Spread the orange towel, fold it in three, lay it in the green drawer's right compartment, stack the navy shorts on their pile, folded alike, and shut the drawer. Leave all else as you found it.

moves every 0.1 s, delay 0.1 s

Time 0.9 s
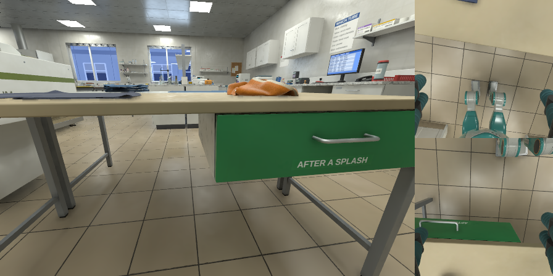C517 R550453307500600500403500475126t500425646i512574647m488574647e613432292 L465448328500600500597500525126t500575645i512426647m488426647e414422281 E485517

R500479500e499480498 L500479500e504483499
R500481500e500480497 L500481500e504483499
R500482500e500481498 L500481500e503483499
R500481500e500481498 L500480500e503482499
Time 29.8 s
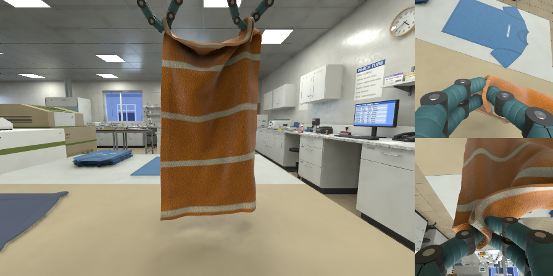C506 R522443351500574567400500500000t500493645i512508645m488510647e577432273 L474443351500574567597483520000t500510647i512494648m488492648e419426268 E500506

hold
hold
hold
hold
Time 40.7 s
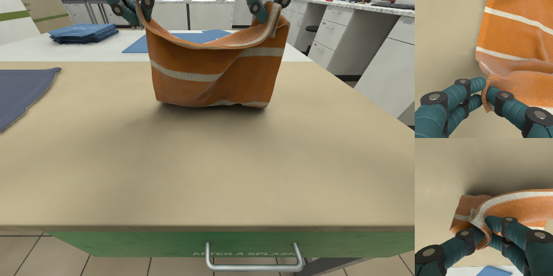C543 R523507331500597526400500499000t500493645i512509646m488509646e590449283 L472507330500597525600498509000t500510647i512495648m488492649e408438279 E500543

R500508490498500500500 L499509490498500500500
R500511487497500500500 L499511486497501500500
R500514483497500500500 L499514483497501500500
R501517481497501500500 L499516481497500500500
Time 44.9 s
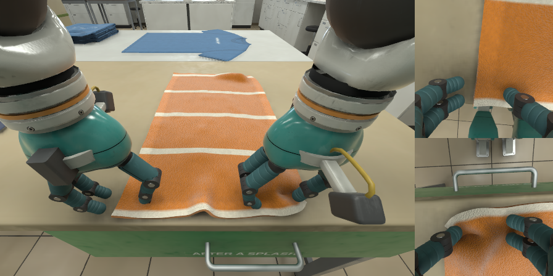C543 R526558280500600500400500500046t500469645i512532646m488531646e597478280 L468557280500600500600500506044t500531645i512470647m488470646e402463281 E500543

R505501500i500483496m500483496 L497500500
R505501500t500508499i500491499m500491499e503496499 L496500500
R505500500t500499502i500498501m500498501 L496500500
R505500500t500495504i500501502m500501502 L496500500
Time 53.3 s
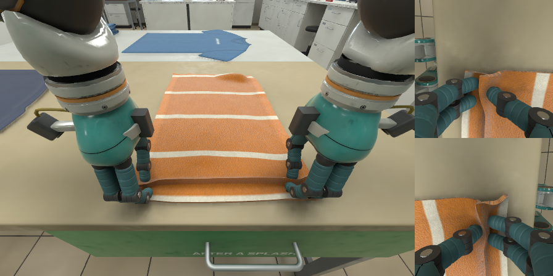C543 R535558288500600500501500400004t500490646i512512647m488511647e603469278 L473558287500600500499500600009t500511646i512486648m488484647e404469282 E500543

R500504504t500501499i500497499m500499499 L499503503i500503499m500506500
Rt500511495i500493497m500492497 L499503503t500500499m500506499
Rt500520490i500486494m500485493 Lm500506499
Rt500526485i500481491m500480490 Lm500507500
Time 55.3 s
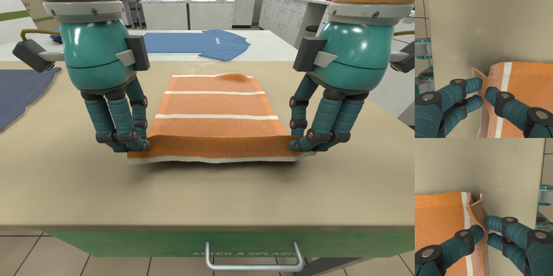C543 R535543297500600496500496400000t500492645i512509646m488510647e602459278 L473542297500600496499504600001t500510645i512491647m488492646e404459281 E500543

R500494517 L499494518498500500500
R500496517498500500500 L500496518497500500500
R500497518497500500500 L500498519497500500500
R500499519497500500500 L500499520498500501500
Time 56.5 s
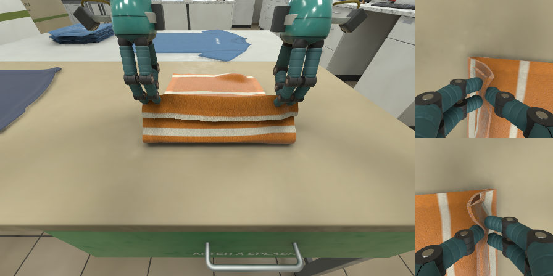C543 R535539321500599484501484401000t500492645i512509646m488510647e590461284 L473538322500599484500516599001t500509645i512491647m488492647e415463286 E500543

R500509517498500500500 L500510519498500500500
R500511517 L500511519
R500512517499500500500 L500512518499500500500
R500513515499500500500 L499514516
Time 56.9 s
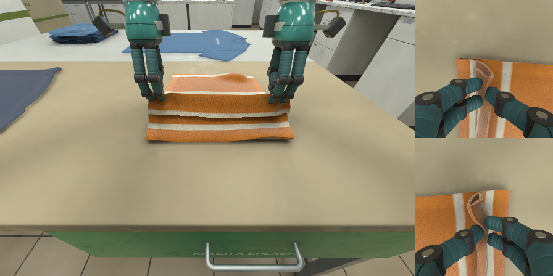C543 R535543329500598481501481402000t500492645i512509646m488510647e583466287 L473542331500598481499519598001t500509645i512491647m488492647e423467288 E500543

R500513514499500500500 L499514515499500500500
R501512512 L500512513
R501511509 L501511510
R500509506 L500509507
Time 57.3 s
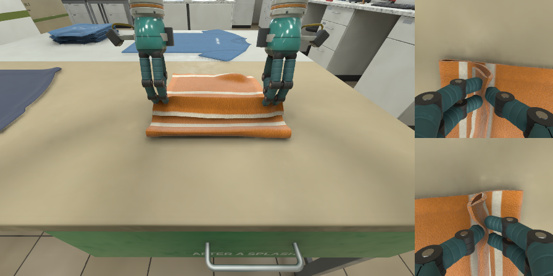C543 R535548335500598479501479402000t500492645i512509646m488510647e576471288 L473548337501598479499521598001t500509645i512491647m488492647e431472289 E500543

R500507504 L499507505
hold
R500501501
hold
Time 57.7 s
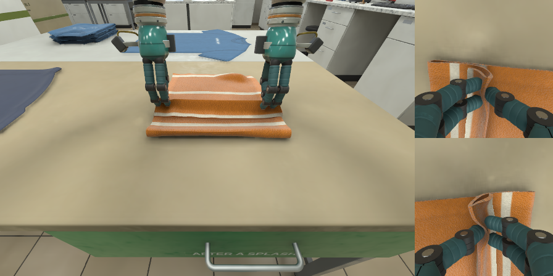C543 R535551337500598479501479402000t500492645i512509646m488510647e574473288 L473551339501598479499521598001t500509645i512491647m488492647e435475289 E500543

hold
R500502502 L500501502501500501500
R500503504501500500500t500516491i500490495m500487494 L500502504t500484491i500512494m500512494
R500503504502500500500t500497497i500505499m500503498 L500503505502500500500t500503497i500496498m500495498
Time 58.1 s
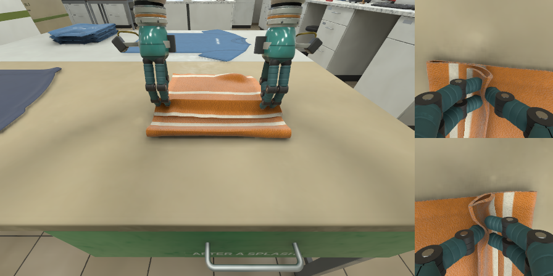C543 R535552338500598480501480402000t500492645i512509646m488510647e573473289 L473551340500598480499520598001t500509645i512491647m488492647e435475289 E500543

R500502504502501500500t500480500i500518501m500517500 L500502505t500519500i500482500m500481500
R500501504502501500500t500476500i500521501m500520500 L500501504502500500500t500522501i500479501m500478501
R500500504502500500500t500479502i500518502m500518501 L501501504502500500500t500519502i500482501m500482501
R500500504503499500500t500491500i500508500m500508500 L500500504503500500500t500509501i500492500m500491500
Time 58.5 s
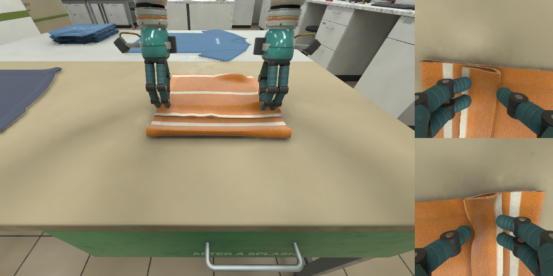C543 R535552339500599483500483401035t500473645i512525646m488525647e573474289 L473552342500598483499517598035t500527645i512475647m488475647e436475289 E500543

R500500504503500500500t500498500 L500500503503500500500t500502500m500497500
R500500503502500500500 L500500503503500500500
R500500503502500500500 L500500503502500500500
R500500504503500500500e502495501 L500500504502500500500
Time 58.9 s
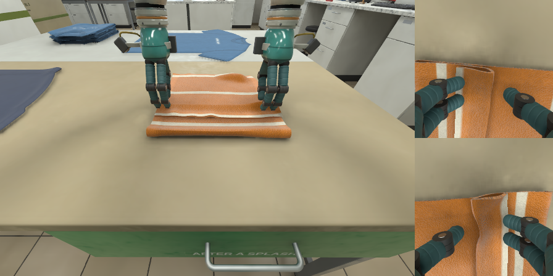C543 R535552341500599487501487401045t500468645i512530646m488530647e573474289 L473552344500599487499513599044t500531645i512470646m488469647e435474289 E500543

R500500504503500500500 L500500504503500500500
R500499503502500500500 L500500502
R500499503502500500500 L500499502502500500500
R500500501502500500500 L500500502
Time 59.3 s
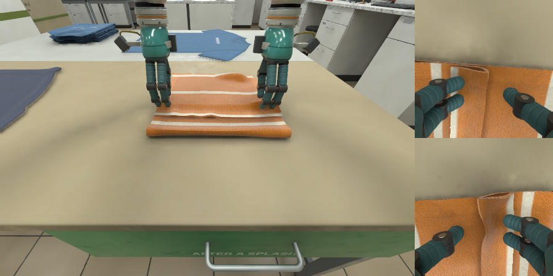C543 R535552343500600490501490400045t500468645i512530646m488530647e574472289 L473552345500599490499510599044t500531645i512470646m488469647e434474289 E500543

L500500501501500500500
R500500500 L500500500
hold
hold
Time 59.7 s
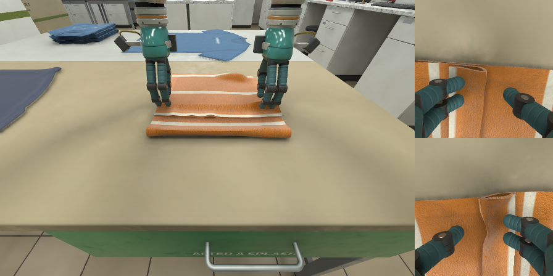C543 R535552343500600491501491400045t500468645i512530646m488530647e575472289 L473552345500600491499509600044t500531645i512470646m488469647e433474289 E500543

R500500502501500500500 L500500502501500500500
R500500505502500500500 L500500505502500500500
R500499509503500500500 L500499508503500500500
R500498511505500500500 L500498510505500500500
R500497513506500500500 L500497512506500500500
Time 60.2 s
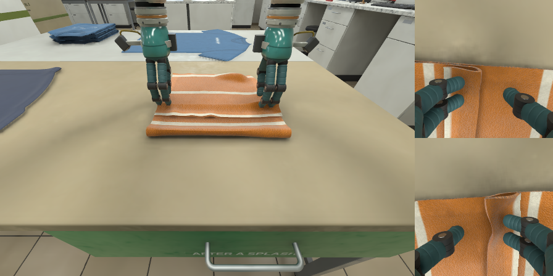C543 R535552345500600494501494400045t500468645i512530646m488530647e574472289 L473552347500600494499506600044t500531645i512470646m488469647e434474289 E500543

R500496514507500500500 L500496513507500500500
R500494513508500500500 L501494512508500500500
R500491512508500500500 L500491511508500500500
R500487510507500500500 L500487510507500500500
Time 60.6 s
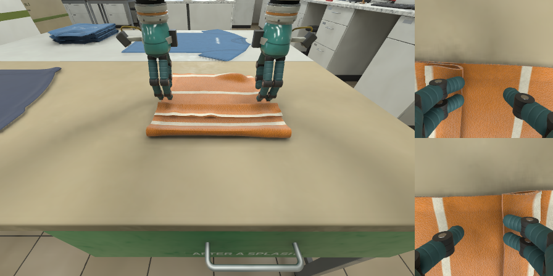C543 R535550351500600505501505400045t500468645i512530646m488530647e575471289 L473550353500600504499496600044t500531645i512470646m488469647e433472290 E500543

R500484509506500500500 L500484509506500500500
R500483507505500500500 L500484507505500500500
R500486505504500500500 L500485505504500500500
R500489503503500500500 L499489503503500500500
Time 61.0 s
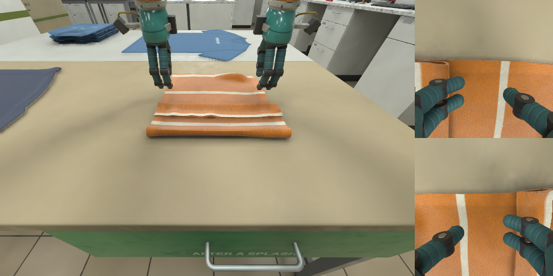C543 R535544355500599514501514401045t500468645i512530646m488530647e577467288 L473543357500599514499486599044t500531645i512470646m488469647e430468290 E500543

R500492502502500500500 L500492502502500500500
R500496501 L500496501
R500499500501500500500
hold
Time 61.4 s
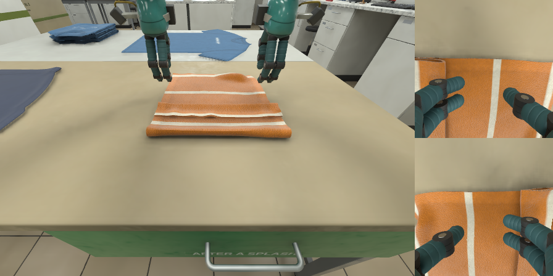C543 R535540356500599517501517401045t500468645i512530646m488530647e578465288 L472540358499599517499483599044t500531645i512470646m488469647e429465290 E500543

hold
R500500498t500496500i500505500m500505500e500496500 L501500498501500500500t500505500i500495500m500496500
R499500496501500500500t500492500i500508500m500508500 L501500495t500508500i500492500m500492500
R498499494502500500500 L502500492502500500500m500493500
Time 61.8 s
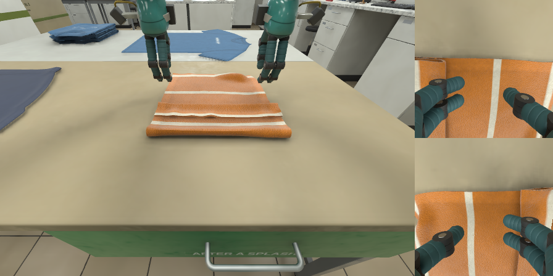C543 R535540356500598518501518402046t500468645i512531646m488531647e579464288 L473540358499598517499483598046t500532645i512469646m488469647e428465289 E500543

R497500491502500500500 L503500490502500499500
R496500489503500500500 L504500488503500499500e489491498
R495500488503500500500 L505501486504500500500
R495500487504500500500 L505501485504500500500
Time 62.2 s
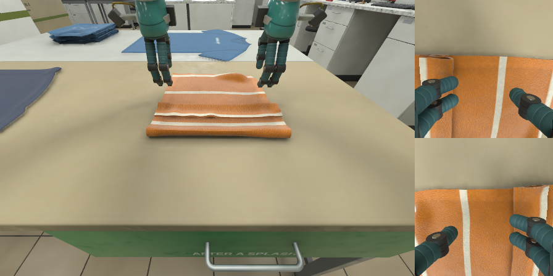C543 R533540352500598521501521402060t500461645i512537646m488538647e582462287 L474540354500598521499479598059t500539645i512463646m488462647e424463289 E500543

R495501487504500500500 L505501485503500500500
R496501488504500500500 L505500486503500500500
R495501488504500500500 L505501487504501500500
R496502488504500500500 L505501488504500500500
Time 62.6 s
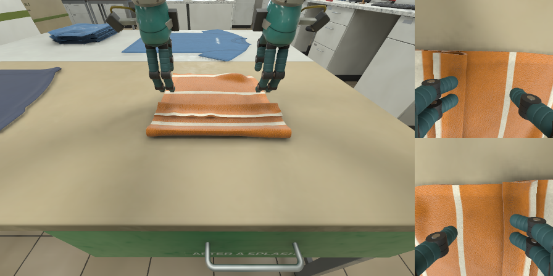C543 R531540347500596527501527404060t500461645i512538646m488538646e586460286 L476540348500596527499473596059t500539645i512462646m488462647e420460288 E500543

R496502489504500500500 L505501488504500500500
R496502489503500501500 L505502488503500500500
R496502490503500501500e503496499 L504503489503500500500
R496506490 L505506491
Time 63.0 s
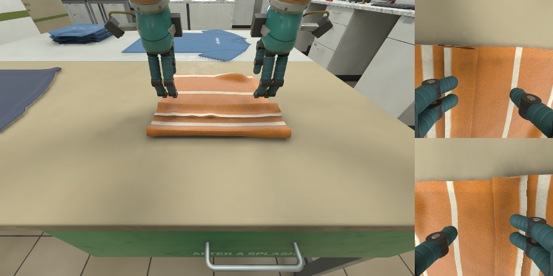C543 R529541342500594533500533406060t500461645i512538646m488538646e588459285 L478541343500595533499467595059t500539645i512462646m488462647e418458287 E500543

R496509491 L505509491
R496514491 L505514491
R497516492 L505516493
R498517494 L503517495
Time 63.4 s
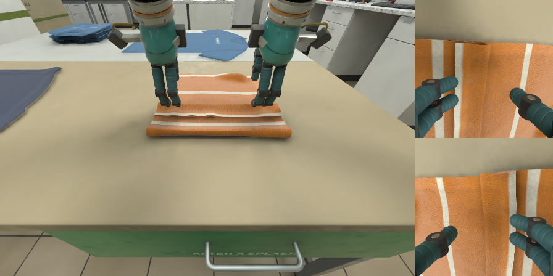C543 R528545338499594534500534406060t500461645i512538646m488538646e588460285 L480544339500594534499466594059t500539645i512462646m488462647e418460287 E500543

R499516497 L502516497
R500514499 L500514498
R500511499 L500511499
R500507500 L500507500
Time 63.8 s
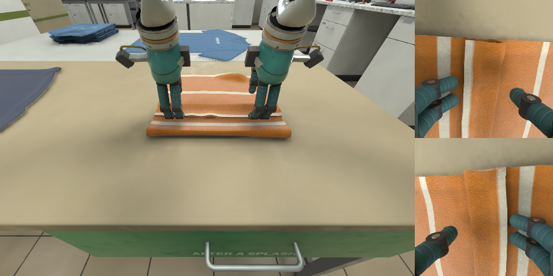C543 R527552336499594534500534406060t500461645i512538646m488538646e587464285 L481551337499594534499466594059t500539645i512462646m488462647e420464288 E500543

R500505500 L500505500
R500503500 L500503500
hold
hold
